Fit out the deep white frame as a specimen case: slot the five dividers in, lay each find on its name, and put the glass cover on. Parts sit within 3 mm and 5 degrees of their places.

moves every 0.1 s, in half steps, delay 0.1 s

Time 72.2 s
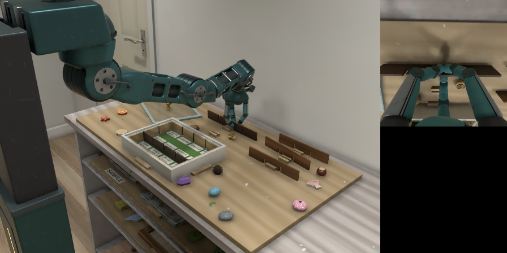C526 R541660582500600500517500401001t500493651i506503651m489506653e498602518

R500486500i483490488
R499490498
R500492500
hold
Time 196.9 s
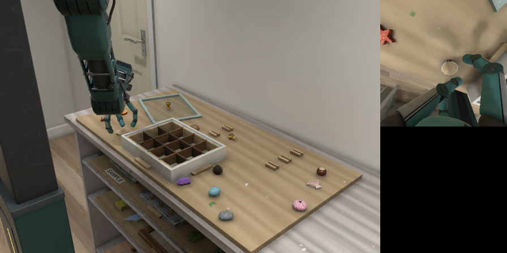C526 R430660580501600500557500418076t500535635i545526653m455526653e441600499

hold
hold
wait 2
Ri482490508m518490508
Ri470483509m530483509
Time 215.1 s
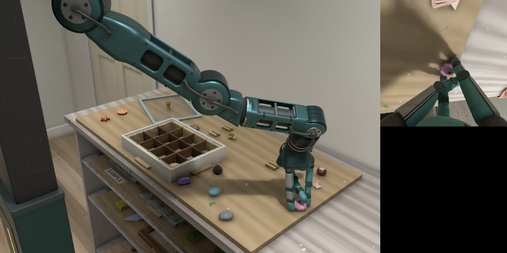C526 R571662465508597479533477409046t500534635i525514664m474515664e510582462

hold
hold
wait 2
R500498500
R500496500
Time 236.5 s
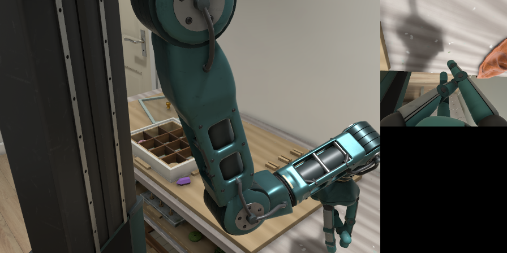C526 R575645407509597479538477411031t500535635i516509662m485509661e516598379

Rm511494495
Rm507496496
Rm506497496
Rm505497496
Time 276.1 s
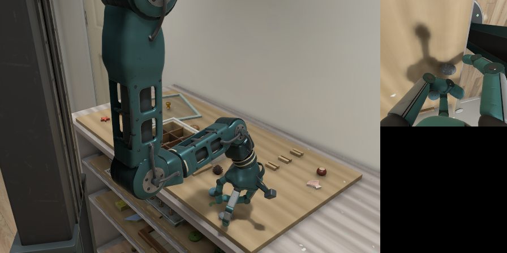C526 R525663452477597498403477490073t500530607i545526652m455526652e473600407

Rt500504525m528484507
Ri481489501
Rt500499505m510494499
Ri492495499
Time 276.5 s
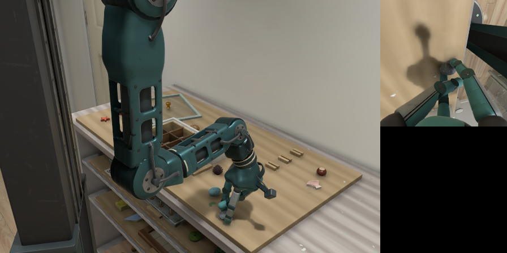C526 R525662452477597498403477490041t500535635i522513662m478513663e473600407

Rm506497499
Ri493496499m507496498
Ri492496498m509495498
Rt500499501i495497499m507496498
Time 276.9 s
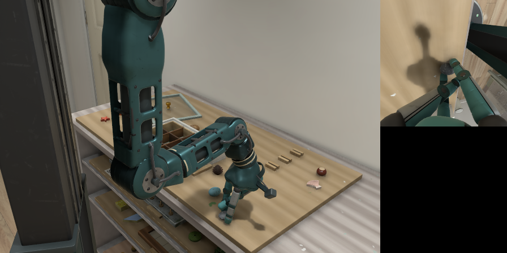C526 R525662452477597498403477490040t500535635i521512663m478513663e473600407

hold
hold
Rt500499501i494496499
Rm506497499
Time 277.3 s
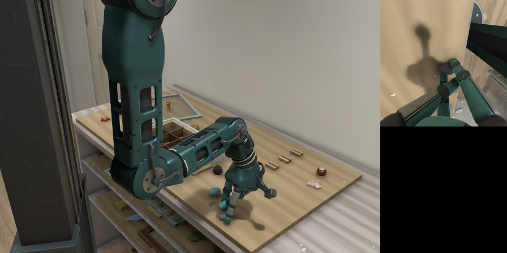C526 R525662452477597498403477490040t500534636i522513663m479512663e473600407

Ri495497499m505497499
Rt500499501i495497499
hold
hold
hold
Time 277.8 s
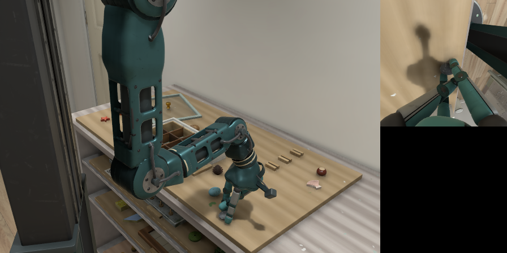C526 R525662452477597498403477490038t500533637i521512663m478513663e473600407

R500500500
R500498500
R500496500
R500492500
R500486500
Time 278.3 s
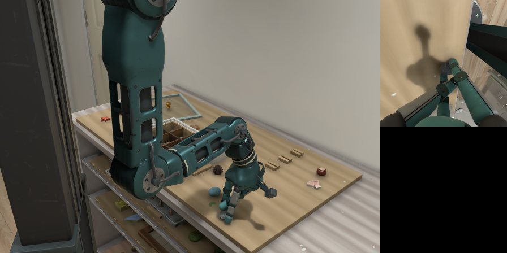C526 R526662452477597498403477490038t500533638i521512663m478513663e473600407

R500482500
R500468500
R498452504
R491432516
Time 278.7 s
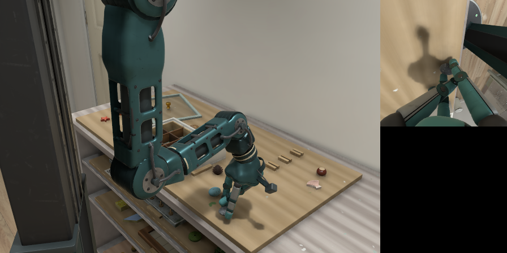C526 R525657452477597498403477490038t500533638i520512663m477513663e473600407

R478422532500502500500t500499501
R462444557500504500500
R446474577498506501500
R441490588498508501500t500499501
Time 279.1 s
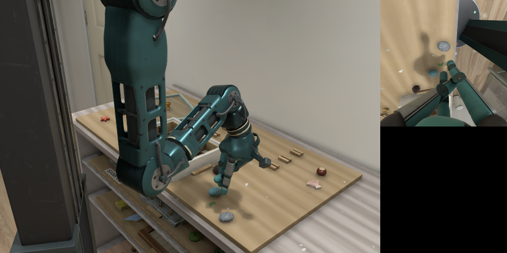C526 R521643459478598498403478491029t500532638i515509662m483510662e476601409

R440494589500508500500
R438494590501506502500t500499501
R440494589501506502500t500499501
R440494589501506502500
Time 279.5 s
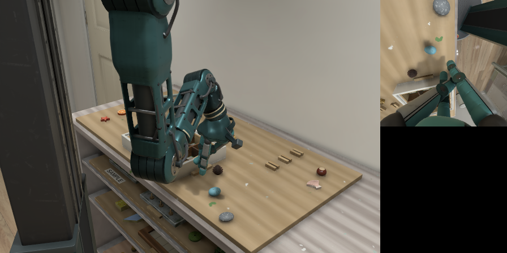C526 R507641479478598499402478497028t500531639i515509662m483510662e481600419

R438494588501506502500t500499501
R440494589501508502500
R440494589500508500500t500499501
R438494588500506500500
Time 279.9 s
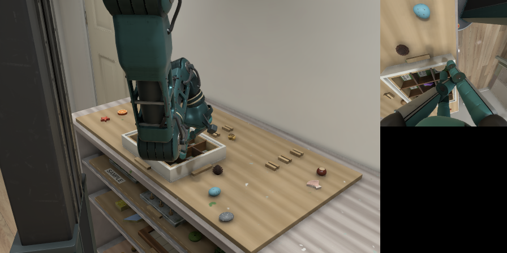C526 R494640498478598500402478502028t500530640i515509662m483510662e481597435

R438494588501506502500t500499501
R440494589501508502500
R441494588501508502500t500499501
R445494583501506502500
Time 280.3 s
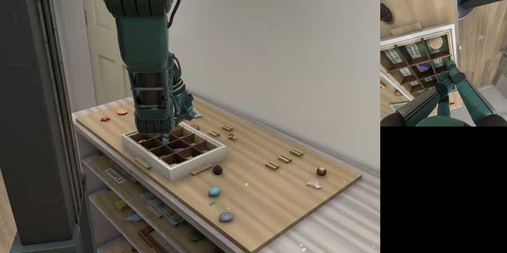C526 R480639518478598501403478507027t500529641i515509662m483510662e477589454

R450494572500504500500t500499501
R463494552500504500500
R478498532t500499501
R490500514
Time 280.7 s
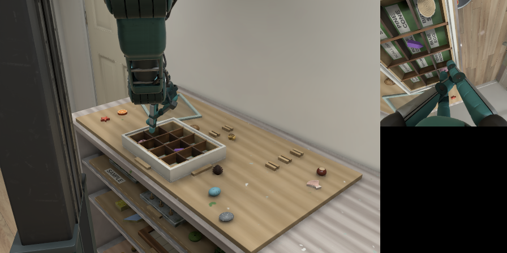C526 R469638534478598501403478511026t500528642i515509662m483510662e472578469

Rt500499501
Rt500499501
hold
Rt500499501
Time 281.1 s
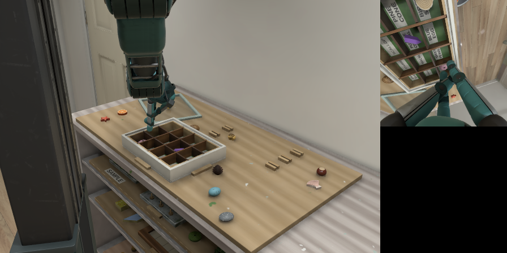C526 R468638536478597502403478511025t500526642i515509662m483510662e471576471

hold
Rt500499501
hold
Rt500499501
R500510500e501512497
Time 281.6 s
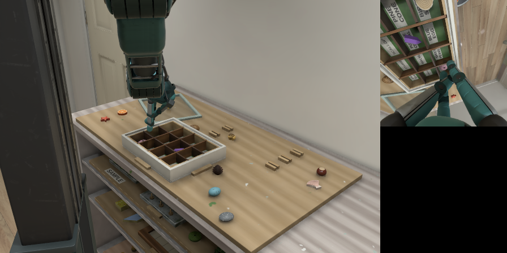C526 R468638536478597502403478511024t500525643i515509662m483510662e471576471

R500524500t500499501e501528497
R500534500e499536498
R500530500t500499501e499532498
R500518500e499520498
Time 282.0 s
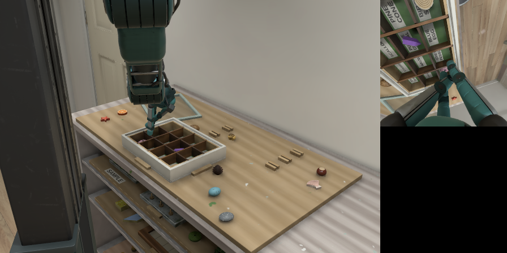C526 R468642536478597502403478511024t500524644i515509662m483510662e471581471

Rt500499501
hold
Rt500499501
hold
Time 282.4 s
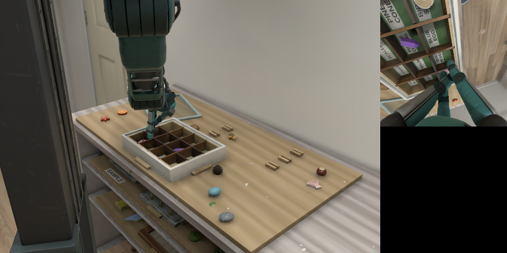C526 R468645536478597502403478511023t500523645i515509662m483510662e471583471

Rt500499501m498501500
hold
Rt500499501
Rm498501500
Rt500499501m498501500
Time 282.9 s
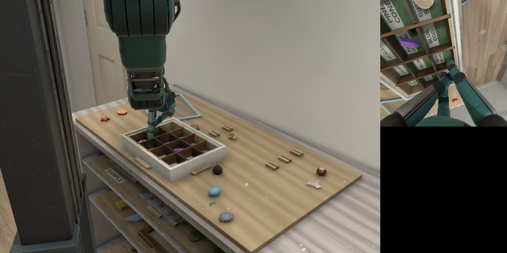C526 R468645536478597502403478511023t500521646i515509662m481511662e471583471

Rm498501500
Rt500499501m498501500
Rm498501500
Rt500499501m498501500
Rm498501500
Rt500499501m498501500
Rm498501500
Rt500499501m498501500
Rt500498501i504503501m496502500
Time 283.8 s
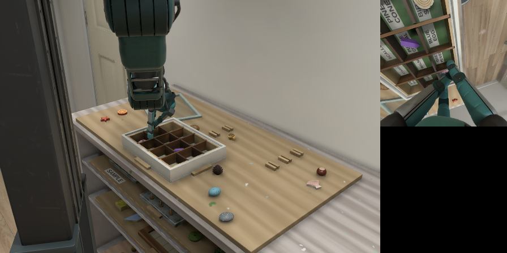C526 R468645536478597502403478511025t500519647i515509662m477513662e471583471

R508500490t500495501i507504501m493504499
R518500473500496500500t500495501i507504501m493504499
R533500449500492500500t500495500i507504501m493504499
R550498428500490500500t500495499i507504501m493504499
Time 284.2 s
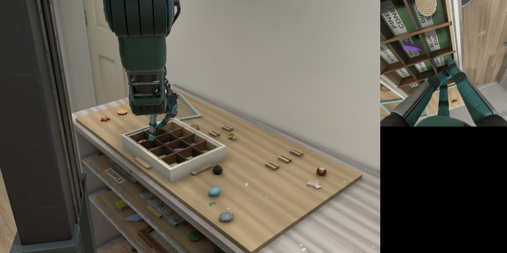C526 R471645532478597502403478509029t500515648i517510662m471517661e472586468

R558498415500488500500t500499497i507504501m493504498
R559500412500488500500t500502495i507504501m493504498
R559500412500488500500t500505493i507504501m493504498
R558500415500488500500t500506493i507504501m493504497
